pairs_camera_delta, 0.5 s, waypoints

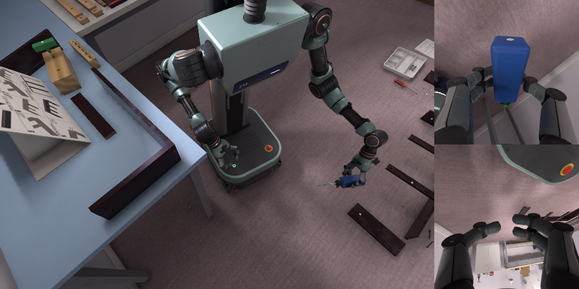R 81 85 1125, 58 60 55, 54 -79 29, 17, tips 0 -18 129, 12 17 131, -12 17 131. L 626 170 1101, -13 82 55, 10 57 -82, 35, tips 0 27 145, 12 -25 146, -12 -25 146. Base. Camera 1513, -6 -49 -87

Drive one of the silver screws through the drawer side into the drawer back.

R: position x=+6 y=+59 z=+105 grip=+1 thumb thumb_x=+0 thumb_y=+0 thumb_z=+0 index index_x=+0 index_y=+0 index_z=+0 middle middle_x=+0 middle_y=+0 middle_z=+0 | L: position x=+7 y=+58 z=+104 rotation rx=-0.1 ry=+0.0 rz=+0.0 grip=-15 thumb thumb_x=+0 thumb_y=-39 thumb_z=-18 index index_x=+0 index_y=+32 index_z=-14 middle middle_x=+0 middle_y=+32 middle_z=-14
